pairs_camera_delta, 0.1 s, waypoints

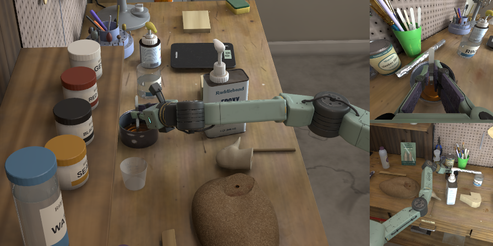R -128 -27 1714, -58 -3 81, 76 -38 53, 8. Base. Camera 1980, 0 -81 -59

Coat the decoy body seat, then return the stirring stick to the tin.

position x=+0 y=+0 z=+1 rotation rx=+0.0 ry=+0.1 rz=-0.1 grip=-8 | base forward=+1 left=+0 turn_left=+0.0
